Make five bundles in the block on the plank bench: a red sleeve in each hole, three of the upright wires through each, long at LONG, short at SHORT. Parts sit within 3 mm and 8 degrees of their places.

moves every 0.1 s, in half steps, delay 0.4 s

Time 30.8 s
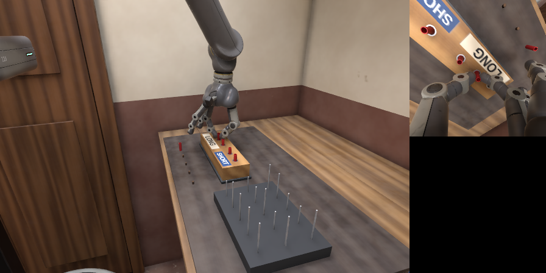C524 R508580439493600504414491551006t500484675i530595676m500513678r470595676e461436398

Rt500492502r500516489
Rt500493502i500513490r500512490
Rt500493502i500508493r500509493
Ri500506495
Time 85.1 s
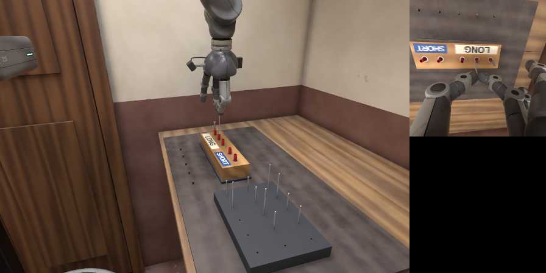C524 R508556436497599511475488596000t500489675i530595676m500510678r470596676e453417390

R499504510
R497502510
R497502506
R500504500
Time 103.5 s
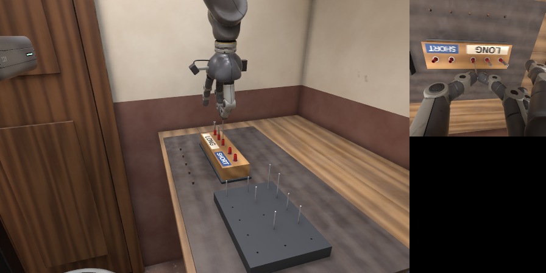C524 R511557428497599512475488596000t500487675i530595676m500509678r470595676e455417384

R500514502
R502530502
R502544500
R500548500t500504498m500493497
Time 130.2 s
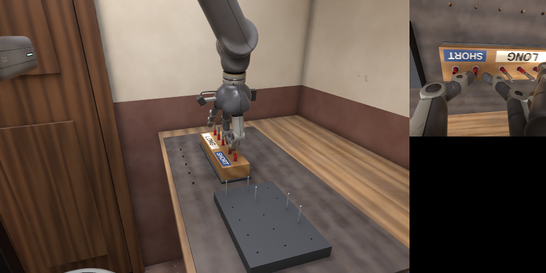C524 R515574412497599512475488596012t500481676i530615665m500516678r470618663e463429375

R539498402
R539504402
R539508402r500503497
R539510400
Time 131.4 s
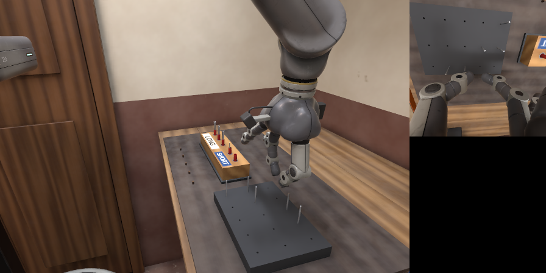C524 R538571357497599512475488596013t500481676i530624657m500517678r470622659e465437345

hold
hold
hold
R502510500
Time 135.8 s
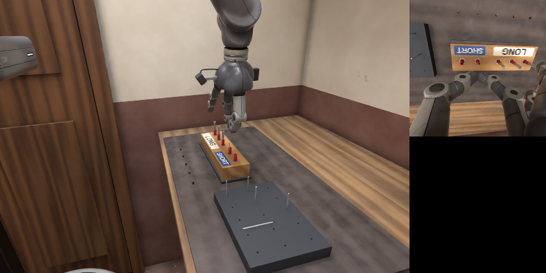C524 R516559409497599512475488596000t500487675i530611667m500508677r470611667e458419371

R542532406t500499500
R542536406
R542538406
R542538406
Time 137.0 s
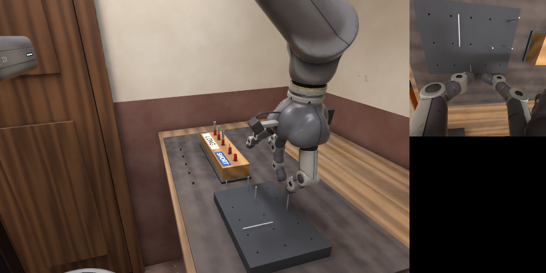C524 R539573355496599512475487596013t500481676i530624657m500517678r470624657e466440344

hold
R500510500
R500520500
R500524500
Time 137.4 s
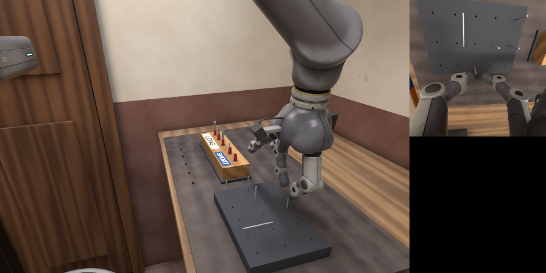C524 R540574354497599512475488596013t500481676i530624657m500517678r470624657e466442343

R500522500
R500514500
R500504500
hold
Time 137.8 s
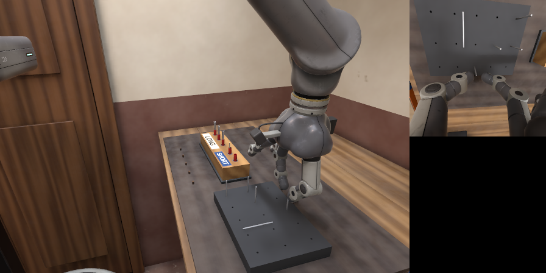C524 R540577354497599512475488596013t500481676i530624657m500517678r470624657e467444343

Rt500505500m500495500
Rm500494500
Rt500505500m500494500
Rt500506500m500494500
R500496500t500505500m500494500
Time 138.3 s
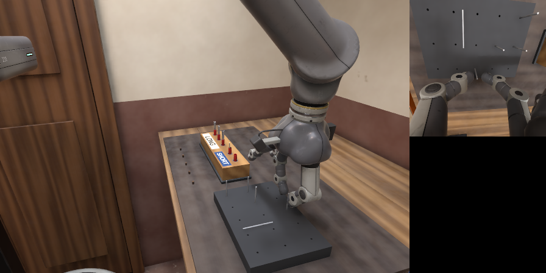C524 R540579354497599512475488596013t500481676i530624657m500517678r470624657e468446343

R500484500t500503499m500498499
R500466500t500503498i500499501m500494497r500499501
R498438502t500505497i500495504m500490495r500494505
R495416511t500506497i500493506m500489495r500493506
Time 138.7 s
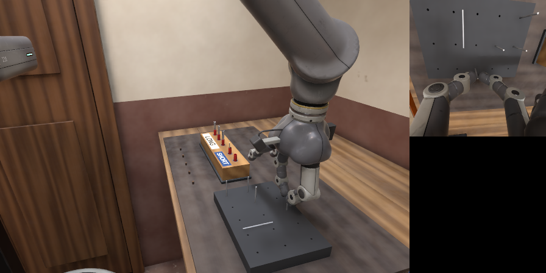C524 R540579354497599512475488596002t500486676i530624657m500511679r470624657e468446343

R484412532i500492506m500489495r500492506
R474422558i500492506r500492506e474428534
R467448581i500492506r500492506
R460476594i500492505r500492505
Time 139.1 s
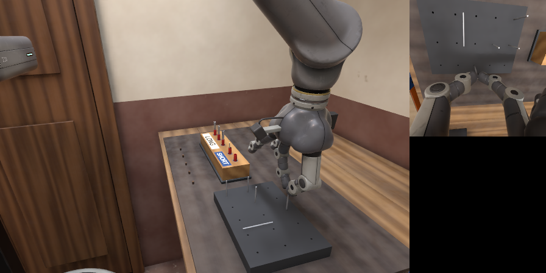C524 R540572354497599512475488596000t500488676i530623658m500510678r470623658e466440343

R457498599i500492505r500492505
R457508599i500492505r500492505
R455514599i500492504r500492505
R455516599i500492504r500492504
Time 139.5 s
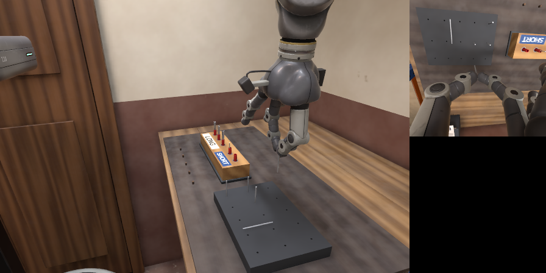C524 R535555366498599512475488596000t500488675i530613666m500509678r470613666e460425349

R457520597i500493504r500492504
R462520590
R471518567i500496502r500496502
R481516539
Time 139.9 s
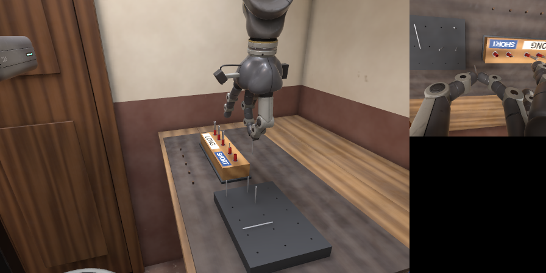C524 R525556388497599511475488596000t500488675i530603672m500509678r470603672e458419360

R492510515
R497504504502500502500
hold
hold
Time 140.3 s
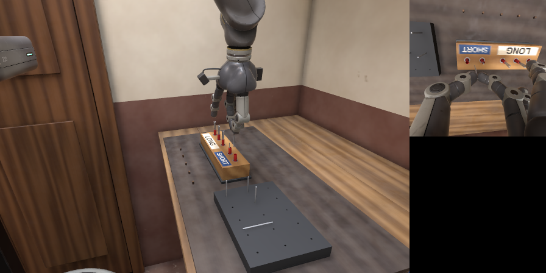C524 R516561407497599511475488596000t500488675i530597675m500509678r470596676e458419370

R499502504
R497504508
R497504510
R497502510
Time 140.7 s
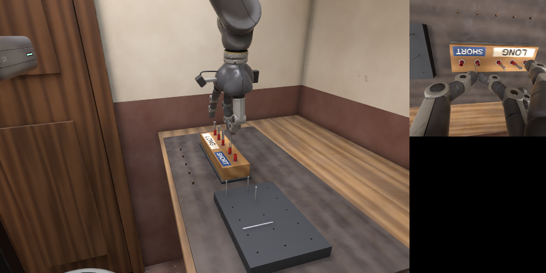C524 R515562409497599512475487596000t500488675i530595676m500509678r470595676e458420371

R499502506
R500504502
R500508500
R500510500
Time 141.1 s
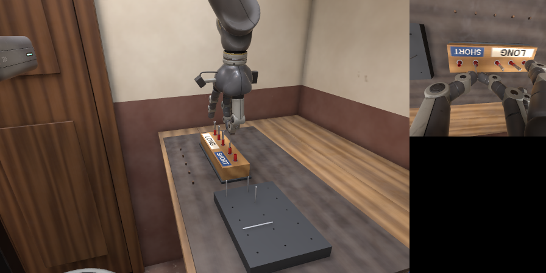C524 R515563411496599512475487596000t500488675i530595676m500509678r470595676e459420372

R500508500
R500502500500500498500
hold
hold
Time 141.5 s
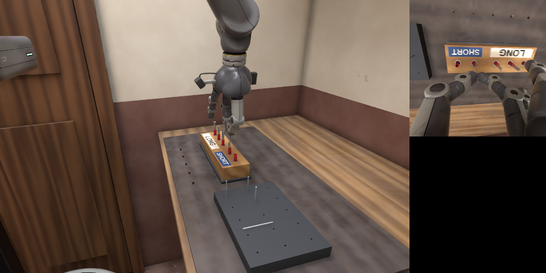C524 R515564412496599512475487596000t500488675i530595676m500509678r470595676e459421373

hold
R500514500
R498528500t500505498m500492497
R498534500t500502499m500497499
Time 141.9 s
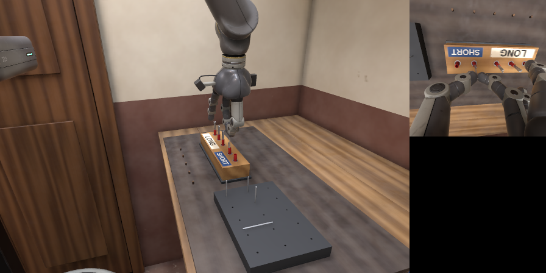C524 R515565412497599512475487596000t500488675i530595676m500509678r470595676e459421373

R500528500t500499500m500501500
R500516500t500498500m500502500
Rt500496500m500503500
Rt500495500m500504500
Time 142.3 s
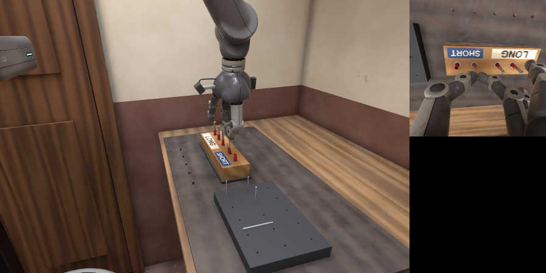C524 R514568412497599512475488596000t500488675i530595676m500509678r470595676e461423373

Rt500495500i500514493m500506500r500515492
Ri500517491r500520489
R500498500i500517490r500520488
R500486500i500516489r500515489
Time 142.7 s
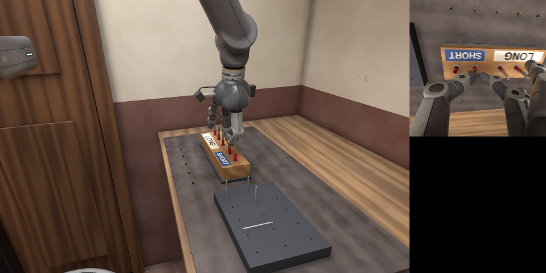C524 R514572412497599512475488596003t500486676i530595676m500512678r470595676e462426374

R499470494i500513490r500511491
R504460469i500509492
R510462442i500505496
R515478419r500502498
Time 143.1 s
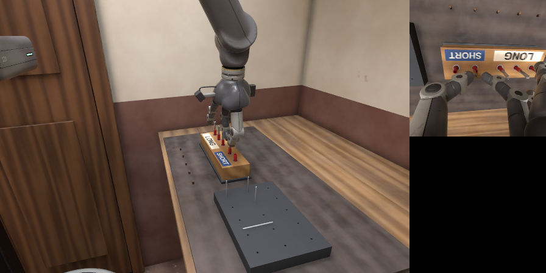C524 R514572412497599512475488596013t500481676i530610668m500517678r470613666e462426374

R518496407i500501499
R519508403
R517514405i500500499
R517516405i500503497e504516455
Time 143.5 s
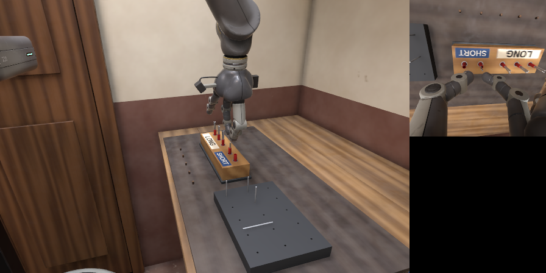C524 R516564405498599512475488596013t500481676i530623658m500518678r470623658e459421369

R518518407i500503497
R516524413i500503497
R516530421
R509532446i500503497
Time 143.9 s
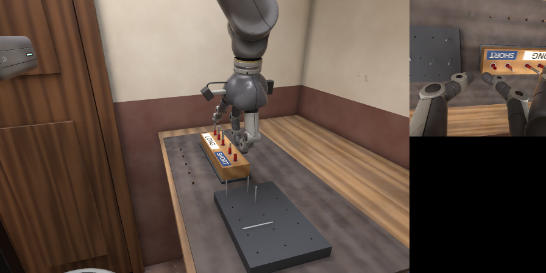C524 R520565384497599512475487596013t500481676i530620661m500518678r470624657e459422356

R505526475i500503497
R501514492i500503497
Ri500503497
R500500500i500504496
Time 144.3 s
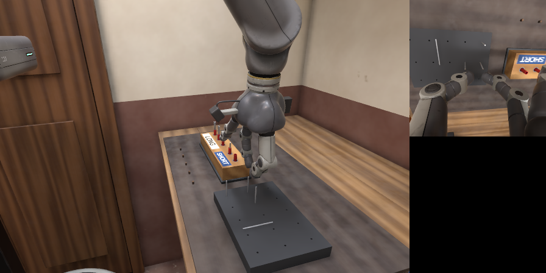C524 R524570364497599512475487596013t500481676i530619662m500518678r470624657e461428346

hold
R500502500i500506495
R500510500
R500520500
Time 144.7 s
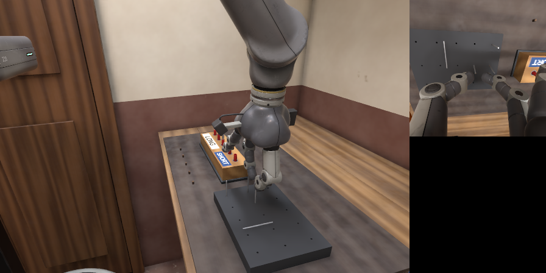C524 R524574361497599512475487596013t500481676i530616664m500518678r470624657e462431344

R500524500i500505496
R502522500i500505496
R500512500i500505496
R500504500i500504496
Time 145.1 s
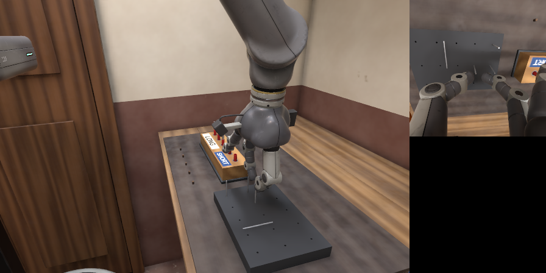C524 R524575361497599512475487596013t500481676i530617664m500518678r470624657e462432344

Ri500503497
Rt500504500m500495500
Rt500505500m500494500
hold
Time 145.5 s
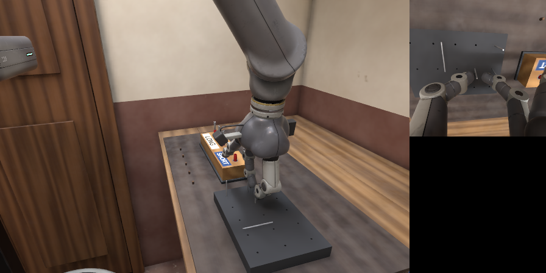C524 R524579361497599512475487596013t500481676i530622660m500518678r470624657e464435344

Rt500505500m500494499
Rt500505500m500494499
Rm500495500
Rt500501499m500497498r500500501
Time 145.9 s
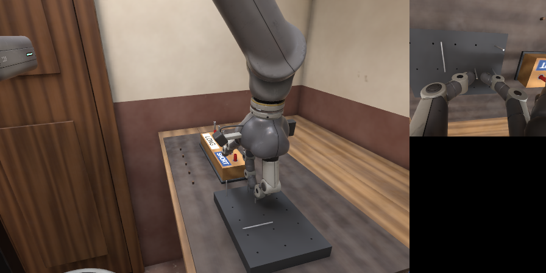C524 R524580361497599512475488596008t500483676i530624657m500514679r470624657e464435344

Rt500503498i500495504m500493496r500495504
R500496500t500506497i500493506m500490495r500493506
R500484500i500492506r500489509
R500466500i500492506r500493505
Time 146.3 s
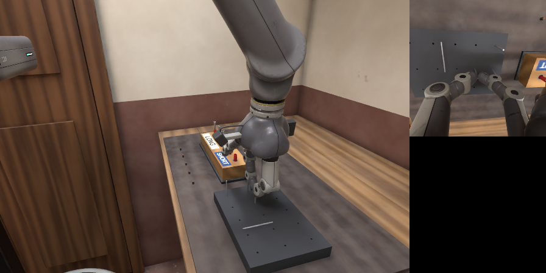C524 R524579361497599512475488596000t500487676i530625657m500510679r470624657e464435344

R498440502i500492506r500495503
R497420510i500492505r500498501
R493420539i500492505r500501499
R487434568i500492505
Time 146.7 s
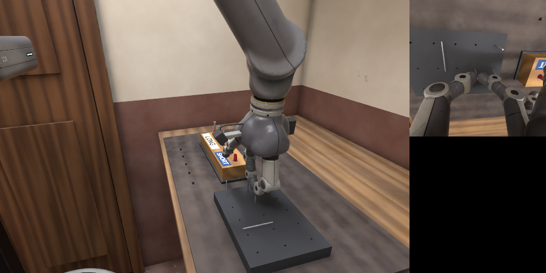C524 R524578361497599512475488596000t500487675i530618662m500509677r470614666e463434344

R484464591i500492505
R484492603i500492505r500505497
R482506605i500492504
R482508605
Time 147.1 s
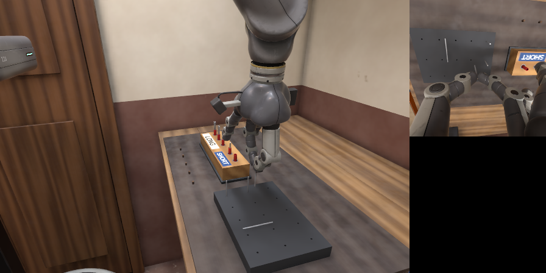C524 R524562365498599512475488596000t500487675i530608669m500509677r470604673e458422346

R482508603
R481510595i500498501
R485514571
R492514543
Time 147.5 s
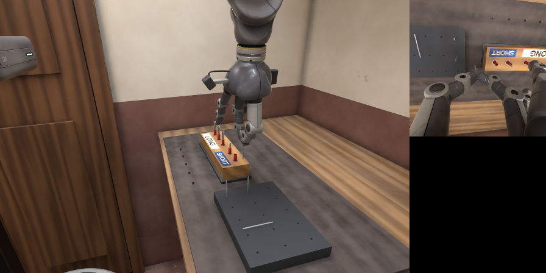C524 R520558386497599512475488596000t500487675i530599675m500509677r470606672e457418358

R496508519
hold
hold
R500500500
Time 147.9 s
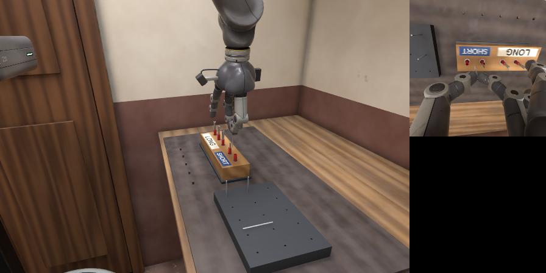C524 R516561407497599512475488596000t500487675i530595676m500509677r470608670e458419369

hold
R501504506
R499506510
R498504512
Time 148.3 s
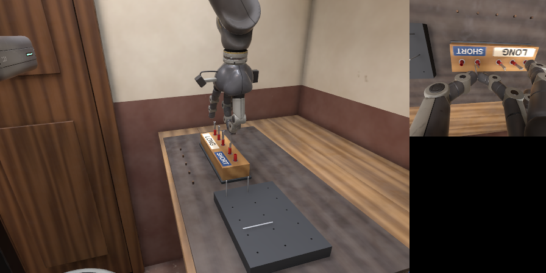C524 R515562409497599512475488596000t500487675i530595676m500509677r470608670e458420371

R495500511
R497502504
R500504500
R500508498
R500510498
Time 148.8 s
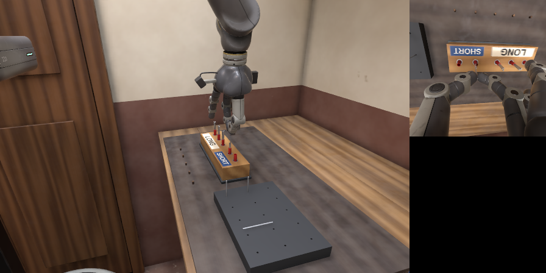C524 R515563411497599512475488596000t500487675i530595676m500509677r470608670e459420372

R500506500
R500502500
hold
hold
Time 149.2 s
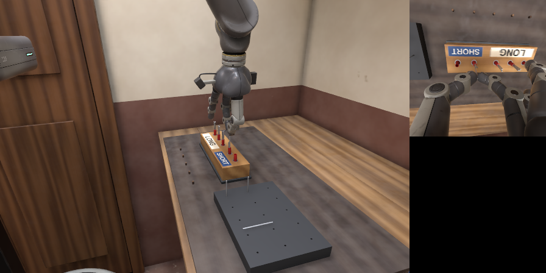C524 R515564412497599512475488596000t500487675i530595676m500509677r470608670e459421372

R500514500
R498528500t500505498m500494498
R498532500t500502499m500498499
R500528500t500499500m500501500
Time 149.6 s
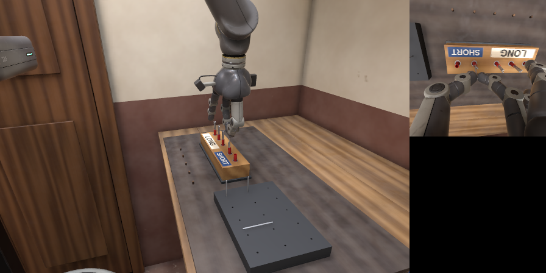C524 R515565412497599512475488596000t500487675i530595676m500509677r470608670e459422372

R498516500t500498500m500502500
R498506500t500496500m500503500
Rt500495500m500504500
Ri500514492m500505500r500508494
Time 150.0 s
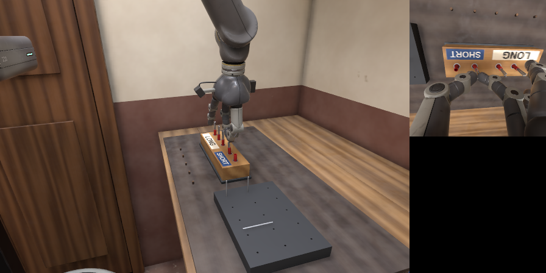C524 R514569412497599512475488596000t500487675i530595676m500509678r470608670e461425373

Rt500497500i500517491m500504500r500511492
R500496500i500519488r500508494
R500484500i500516489
R499472492i500512490m500501500r500505496
